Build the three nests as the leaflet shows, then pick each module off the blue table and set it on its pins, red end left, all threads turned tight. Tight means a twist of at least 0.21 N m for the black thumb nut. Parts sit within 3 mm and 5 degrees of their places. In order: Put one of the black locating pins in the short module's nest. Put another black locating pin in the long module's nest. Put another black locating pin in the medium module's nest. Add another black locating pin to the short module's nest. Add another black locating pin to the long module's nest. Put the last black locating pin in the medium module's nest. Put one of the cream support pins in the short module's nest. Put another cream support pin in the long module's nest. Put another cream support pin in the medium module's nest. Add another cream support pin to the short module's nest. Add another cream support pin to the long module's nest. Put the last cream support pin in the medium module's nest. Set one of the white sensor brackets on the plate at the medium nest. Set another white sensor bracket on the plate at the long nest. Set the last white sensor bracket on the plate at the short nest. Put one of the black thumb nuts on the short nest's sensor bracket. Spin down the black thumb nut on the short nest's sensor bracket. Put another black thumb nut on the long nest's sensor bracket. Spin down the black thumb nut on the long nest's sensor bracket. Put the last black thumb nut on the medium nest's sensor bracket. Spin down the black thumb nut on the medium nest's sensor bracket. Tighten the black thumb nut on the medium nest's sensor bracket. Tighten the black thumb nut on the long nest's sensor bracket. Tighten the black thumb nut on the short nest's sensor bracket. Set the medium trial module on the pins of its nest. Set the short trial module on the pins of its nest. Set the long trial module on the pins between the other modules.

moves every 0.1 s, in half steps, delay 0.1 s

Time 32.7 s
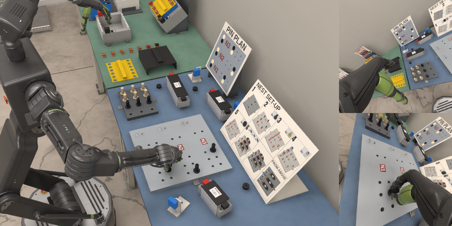C543 R500784478499600500526500597008t515534625i524555626m506558626r490542557l478541552e437705420 L425682582500600500416500446096t515512623i521394624m504394625r487393622l472396602e358650628

hold
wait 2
Rt500505499i499498499m500497499
Rt500501500i500499500m500499500
Rt500498500i500502500m500502500
Rt500496500i500504500m500504500
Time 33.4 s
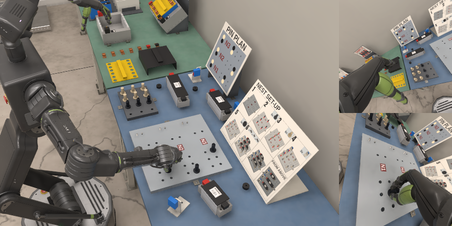C543 R500784478499600500526500597009t515533625i524556626m506559626r490542557l478541552e438706420 L425682582500600500416500446096t515512623i521394624m504394625r487393622l472396602e358650628

Rt500491499i500512500m500510499r500500502l500500502
Ri500512500l500498504
Rt500496500i500508500m500505500r500498506l500499503
Ri500502500m500501500l501498503
R498494500r500500503l501499503
